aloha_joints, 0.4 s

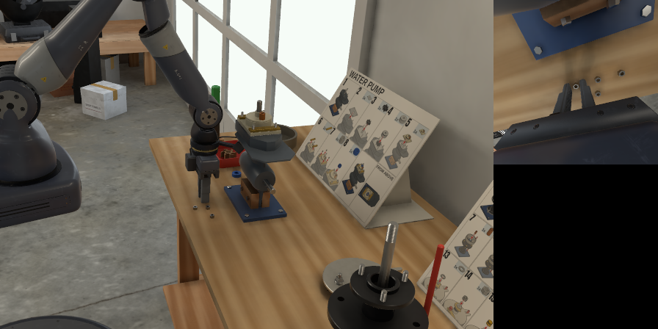R joints 15 52 97 0 31 -1, 458 -104 15, -1 0 -100, -23 -97 0, 19. Torso joints 501. Base. Camera -101 -1210 700, 47 77 -43, 86 -51 4
[0.255, 0.909, 1.701, -0.008, 0.542, -0.017, 0.17, 0.501, 0.000, 0.000, 0.000]

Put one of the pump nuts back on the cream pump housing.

[0.261, 0.912, 1.702, 0.007, 0.536, -0.036, 0.00, 0.501, 0.000, 0.000, 0.000]
